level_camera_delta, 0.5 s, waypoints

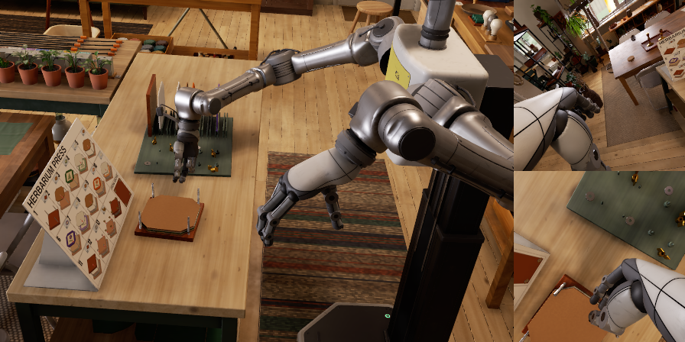R -183 1015 1475, -10 57 -82, 7 82 56, 9, tips 17 38 134, 26 63 136, 6 63 136, -11 43 72. L 104 594 743, 0 100 1, 97 0 26, 104, tips 9 10 133, 25 -112 135, 6 -113 135, -11 -113 131. Base. Camera 1107, 3 55 83, 100 -6 0

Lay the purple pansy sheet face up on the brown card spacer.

R608386622500479500501t500499500i500501500m500500500r500500499 L500500500 B500500500
